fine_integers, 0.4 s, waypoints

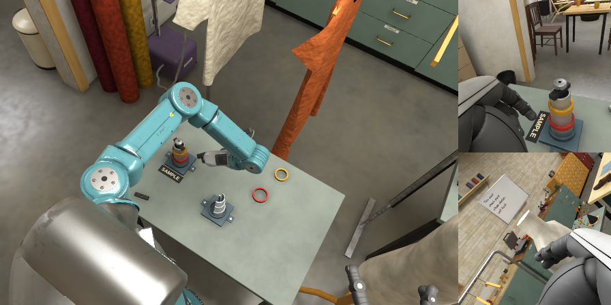R 427 -103 744, 46 89 0, 88 -46 -15, 96, tips 15 -12 123, 21 106 124, 4 106 125. L 334 449 171, 4 54 -84, 100 -7 0, 45, tips 15 -6 124, 15 -88 125, 6 -44 74. Base. Camera 149 -106 1247, 20 45 -87, 96 -27 8
42696,-10320,74417,-15863,-8009,-14452,9600,1502,-1200,12308,2122,10561,12426,404,10631,12533,33430,44896,17137,-19705,-18392,-5740,4527,1538,-550,12434,1534,-8788,12548,615,-4368,7395,0,0,0

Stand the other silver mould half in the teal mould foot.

42679,-10305,74436,-15866,-8011,-14454,9600,1500,-1198,12309,2123,10560,12426,403,10630,12534,34549,51210,17308,-23264,-13549,-8076,4541,1535,-613,12433,1531,-8813,12543,616,-4382,7386,2,2,1
